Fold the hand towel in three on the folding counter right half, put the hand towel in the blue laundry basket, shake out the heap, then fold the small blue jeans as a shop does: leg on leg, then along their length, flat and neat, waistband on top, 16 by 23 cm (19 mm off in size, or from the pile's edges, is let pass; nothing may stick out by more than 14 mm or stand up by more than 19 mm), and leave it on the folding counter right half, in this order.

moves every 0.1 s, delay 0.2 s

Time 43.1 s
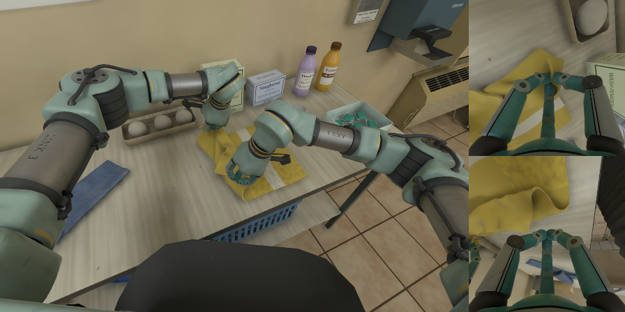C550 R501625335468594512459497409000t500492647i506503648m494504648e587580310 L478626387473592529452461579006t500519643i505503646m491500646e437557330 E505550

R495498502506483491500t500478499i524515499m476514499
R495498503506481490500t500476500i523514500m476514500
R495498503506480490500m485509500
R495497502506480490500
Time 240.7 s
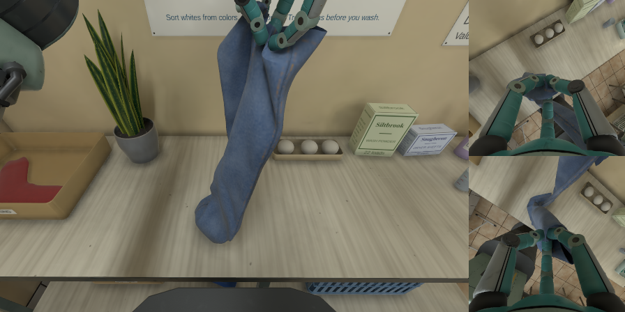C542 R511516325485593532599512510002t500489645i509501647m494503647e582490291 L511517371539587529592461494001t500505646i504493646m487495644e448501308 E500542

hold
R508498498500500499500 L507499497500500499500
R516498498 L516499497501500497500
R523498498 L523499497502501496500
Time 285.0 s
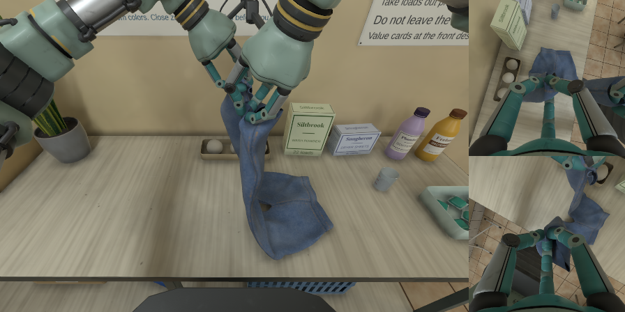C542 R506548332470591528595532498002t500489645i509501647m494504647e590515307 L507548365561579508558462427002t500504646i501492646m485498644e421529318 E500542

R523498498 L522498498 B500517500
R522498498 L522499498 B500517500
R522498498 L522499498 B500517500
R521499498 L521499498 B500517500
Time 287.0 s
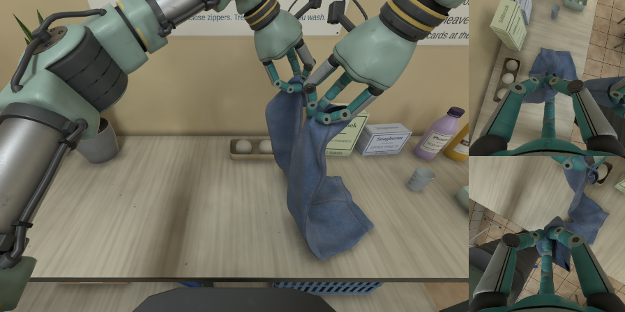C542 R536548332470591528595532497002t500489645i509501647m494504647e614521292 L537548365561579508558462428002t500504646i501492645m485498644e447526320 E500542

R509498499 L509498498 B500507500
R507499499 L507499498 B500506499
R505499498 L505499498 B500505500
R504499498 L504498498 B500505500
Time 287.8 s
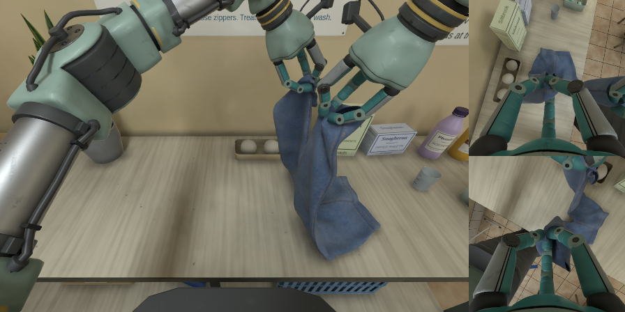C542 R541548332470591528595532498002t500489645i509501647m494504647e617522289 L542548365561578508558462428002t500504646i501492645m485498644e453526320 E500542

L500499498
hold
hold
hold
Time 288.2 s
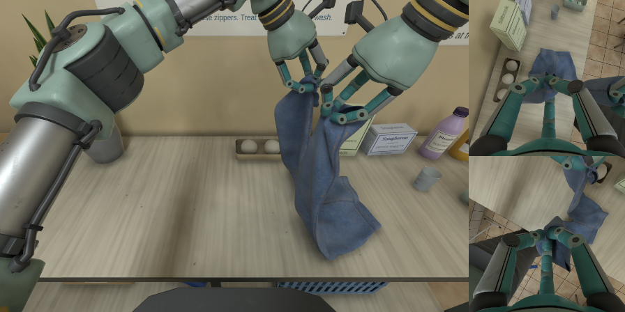C542 R542548332470591528595532498002t500489645i509501647m494504647e617523289 L542548365561579508558462428002t500504646i501492645m485498644e453526320 E500542

hold
R491505498 L491505498500501501500
R484511498500499499500 L483511497499501502500
R477516497 L477516497499502503500
R473517498499499498500 L474517497498502504500
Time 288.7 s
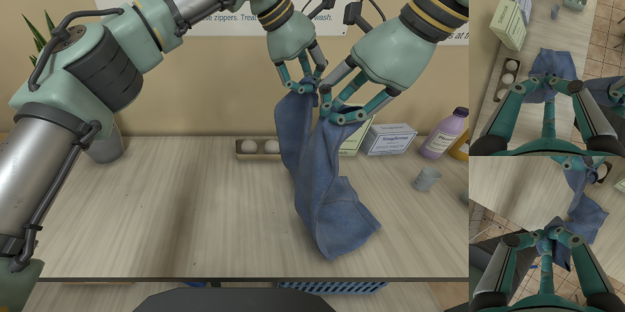C542 R541549332470591528595532497002t500489645i509501647m494504647e617523289 L541549365561579508558463427002t500504646i501492645m485498644e453526320 E500542

R473518497 L473518497498502504500
R474518497 L474518497498502504500
R475518497500499499500 L474518497499502504500
R474518497500499499500 L475518497499502504500
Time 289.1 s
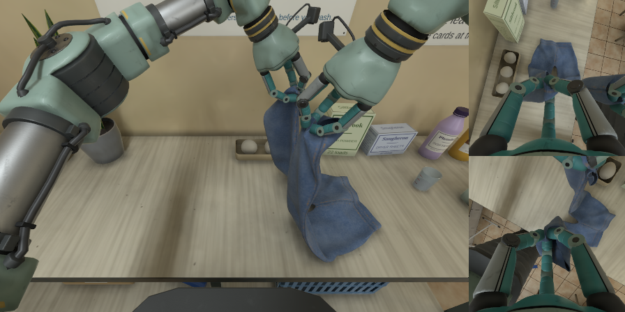C542 R534555331472592526595530498002t500489645i509501647m494504647e613524294 L534555364558581505558464427002t500504646i501492645m485499644e447528321 E500542

R474518497500499499500 L474518497499502504500
R473519497499499499500 L474518497498502504500
R474518497499499499500 L474518497498502504500
R474518497499499499500 L474518497498502504500
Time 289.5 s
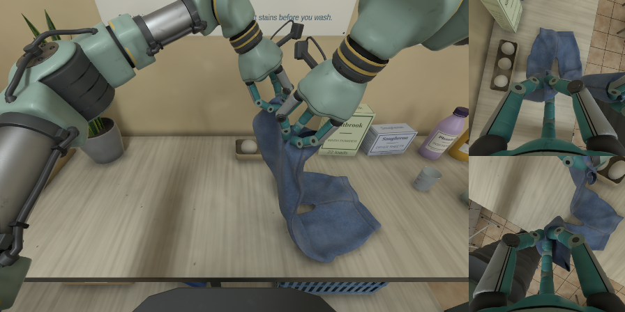C542 R526561331473593526596529499002t500489645i509501647m494504647e608525300 L526561364555584503557465426002t500504646i501492645m485499644e440531322 E500542

R474518497500499498500 L474518497499502504500
R474518497 L474519497499502504500
R474518497500499498500 L475519497499502504500
R474518497 L474518497498502504500
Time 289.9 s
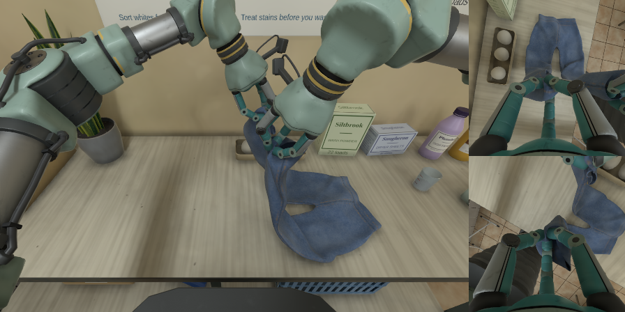C542 R518567331474593525596527500002t500489645i509501647m494504647e602527305 L518567363551586500557466425002t500504646i501492645m485499644e434534322 E500542

R474518497499499499500 L475518497498502504500
R474518497 L474518497498502504500
R474518497499499499500 L475518497499503504500
R475518498500499499500 L475518497499502504500
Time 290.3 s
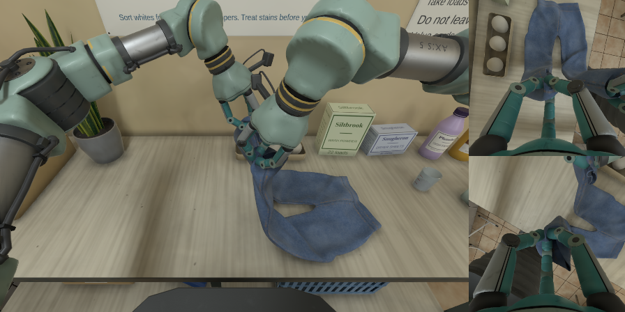C542 R510574330475594524597525500002t500489645i509501647m494504647e594529310 L510574363547588498557467425002t500504646i501492645m485499644e429536322 E500542

R475519498500499499500 L475518497499502504500
R475518497500499499500 L475518497498502504500
R475518497500499499500 L475518498498502504500
R475518497499499498500 L475518498498502504500
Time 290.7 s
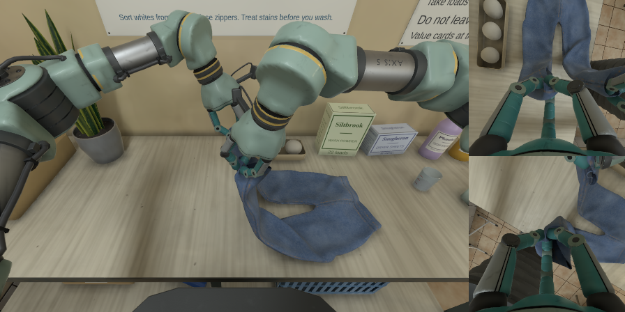C542 R502580330476594523597524501002t500489645i509501647m494504647e587531315 L502580363543590496557469424002t500504646i500492645m485499644e423538321 E500542

R475519498 L475519497499502504500
R476517497 L477517497499502504500
R483513497 L483512497499502503500
R490506498
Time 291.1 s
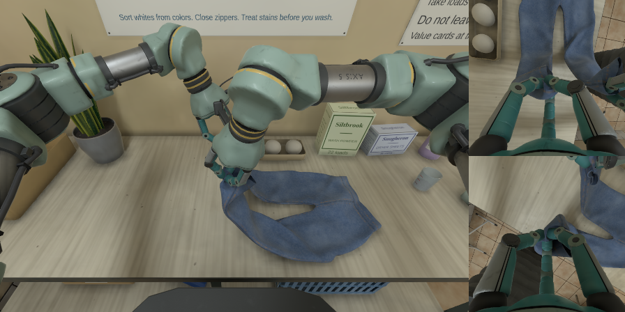C542 R494586329478595522597522502002t500489645i509501647m494504647e578534318 L494586362540592493556470423002t500504646i500491645m485499644e419541320 E500542

hold
hold
hold
hold
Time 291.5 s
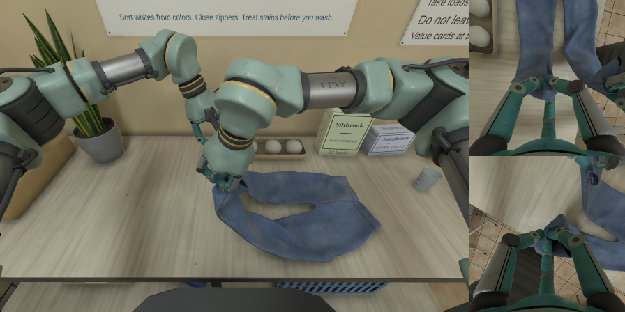C542 R491589329478595522597522502002t500489645i509501647m494504647e574536320 L491589362538592492556470422002t500504646i500491645m485499644e417542320 E500542

hold
R499500498 L499500499
R494505498 L494505498
R488512497 L487512498
R482518497500499501500 L482518497
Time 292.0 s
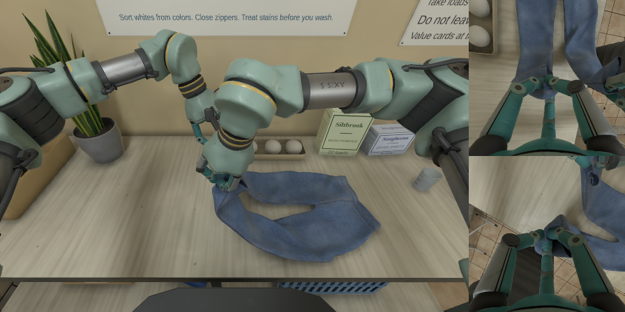C542 R491589329478595522597522502002t500489645i509501647m494504647e574536320 L491589362538592492556470422002t500504646i500491645m485499644e417542320 E500542

R480521497 L479520497
R479521497500499502500 L478521497
R479521497501500502500 L479520497
R479521497501500503500 L480521497
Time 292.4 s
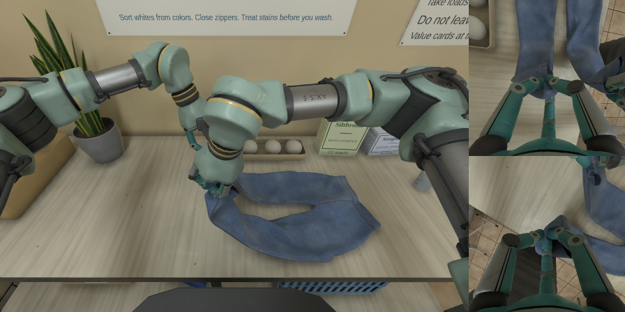C542 R486595329477595522597523503002t500489645i509501647m494504647e569539322 L485595362538592492556470422002t500504646i500491645m485499644e413545319 E500542

R480521497 L480521497
R480521497 L479521497
R480520497500500502500 L479521497
R480521497500500502500 L479521497
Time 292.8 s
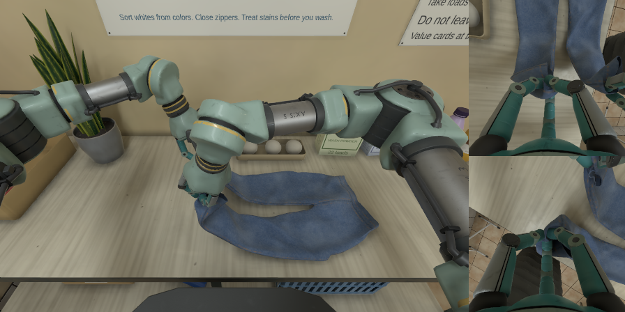C542 R479602328475594522597525503002t500489645i509501647m494504647e564545323 L479602361538592492556470422002t500504646i500491645m485499644e407549317 E500542

R480521497 L480520497
R480521497501500502500 L480521498499500501500
R480520497501500503500 L480520498
R480520497 L480521498
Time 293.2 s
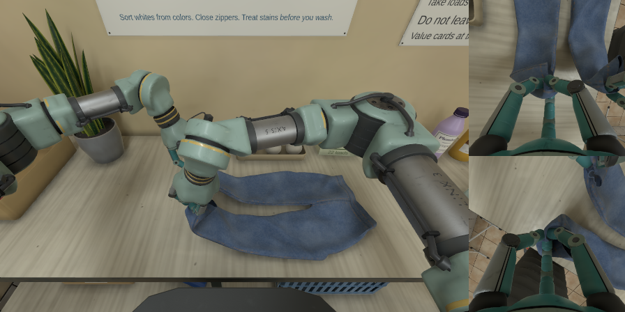C542 R472609328473594522596527503002t500489645i509501647m494504647e558550324 L472609361538592492556470422002t500504646i500491645m485499644e402553314 E500542

R480521497 L480521497
R480521497500500502500 L480520497500500500500
R480521497 L479520497
R480521497500499503500 L479520497
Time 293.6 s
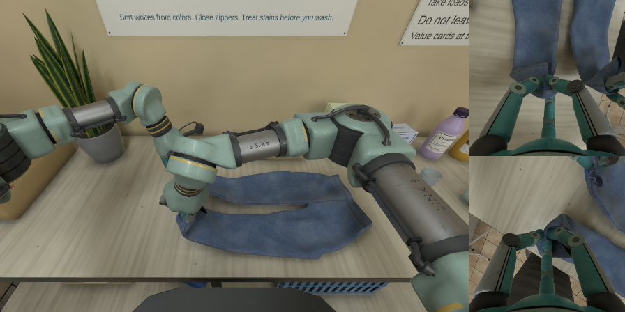C542 R465616327471593523596529503002t500489645i509501647m494504647e552556324 L465616361537592491556470423002t500504646i500491645m485499644e399556312 E500542

R480521497 L480520498
R481520498 L480521498
R480520497501500502500 L480521498
R480520497501500502500 L480521497
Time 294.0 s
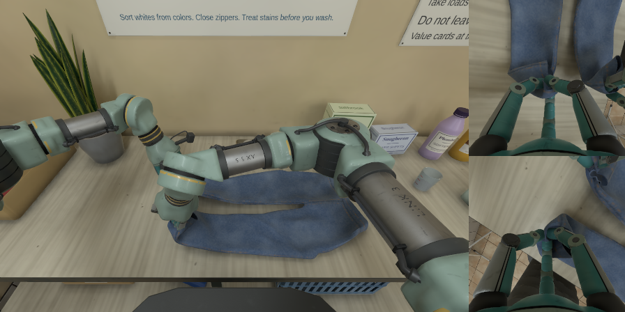C542 R459623327469592522595531504002t500489645i509501647m494504647e547562324 L459623360538592491556469423002t500504646i500491645m485499644e395560310 E500542

R481520497 L481519497
R487514498500500502500 L487513497
L492507498
hold
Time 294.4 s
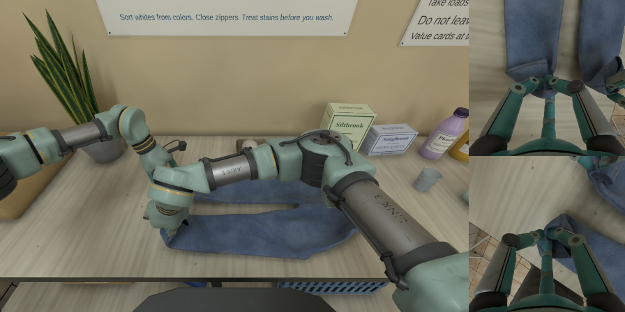C542 R452630327468592523595532504002t500489645i509501647m494504647e541567323 L452630360538592491556469423002t500504646i500491645m485499644e392564307 E500542

R501499499
hold
L501498499
hold
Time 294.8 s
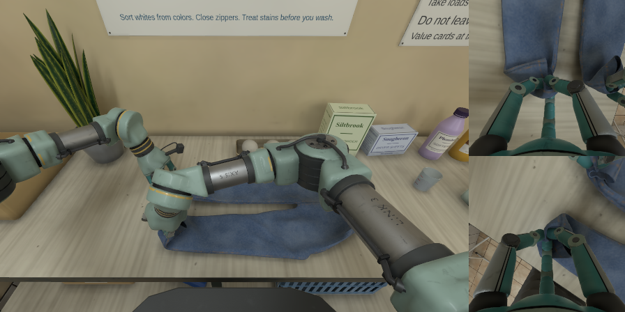C542 R451631327467592523594533504002t500489645i509501647m494504647e540569322 L451632360537592491556470423002t500504646i500491645m485499644e391565307 E500542

hold
hold
L501497499
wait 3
R500497499t500526482i464483467m535479466 L500497499t500473480i472525469m532511476
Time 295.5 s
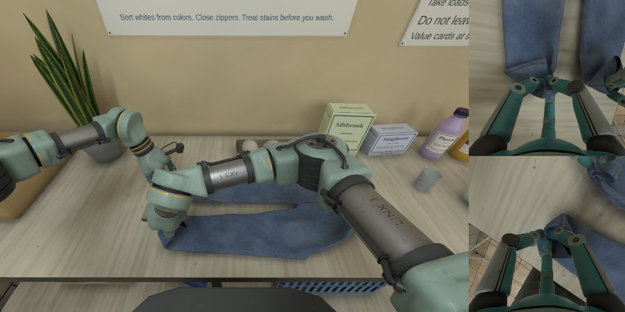C542 R451631327467592523594533504002t500489645i509501647m494504647e540569322 L451631360537592491556470423002t500504646i500491645m485499644e391565307 E500542

R499496499t500515490i476490480m523486480 L499496499t500486489i484518482m522505486
R498495499t500491499i502505496m495502496 L498495499t500513499i511502498m500493499
R497495498t500474501i522517500m475514500 L498495499t500527501i531491502m483483503
R497495498t500471502i526519500m470517500 L498495498t500534501i535488502m480480503
R498495498t500477502i525517502m472516502 L498495498t500529501i530486502m479483503
R498495498t500492500i512507500m487508500 L498495499t500514500i513493500m490493501
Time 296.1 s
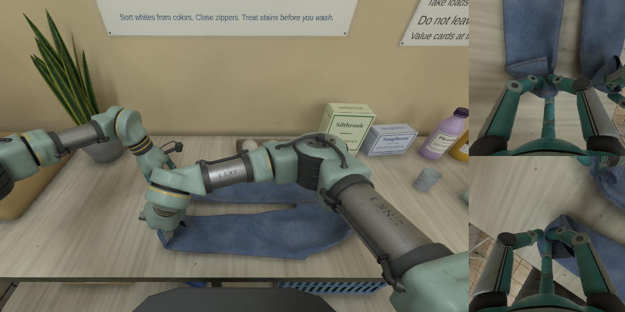C542 R450631327467592523594533504012t500481644i512505644m490505644e539569322 L450630360537592491556470423012t500514645i509492644m484494643e391564306 E500542

R498494498t500499500i503502500m497502500 L497495500t500503500i503498500m498499500
R498494498 L497495501
R498494498 L497494501
R498495497 L497494501
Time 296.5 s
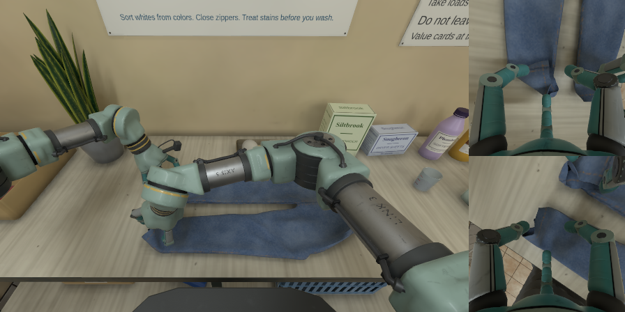C542 R449629326467592523594533504064t500460646i535520646m465520646e538568322 L449629360537592491556470423065t500541646i535480646m465479647e390563306 E500542

R498494497 L497493502
R499490495 L497490505501500501500
R501485493499500500500 L497485508502500503500
R503482491 L497482510503500504500
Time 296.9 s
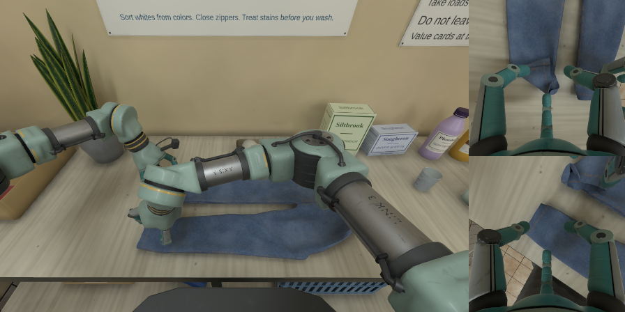C542 R448628326467592522594533504062t500461646i534520646m466520646e537567322 L448628361537592491556470423062t500539646i534480646m466480646e390562306 E500542

R504481490498499500500 L497480510504500504500
R504481489 L497480511504499504500
R505480490498499500500 L497480511504499504500
R514481493497500498500e507490502 L497480508504497505500
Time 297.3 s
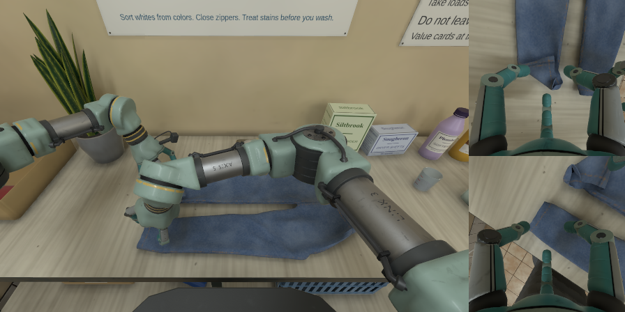C542 R448624324467592522594533504062t500461646i534520646m466520646e537564322 L446623364534594493557473422062t500539646i534480646m466480646e391559307 E500542

R525481498496500495500e515488503 L497480506504496506500
R534480501496500493500 L497481503504495506500
R538480503496500493500 L498480502503494506500
R539481503496500492500 L498481502503494506500
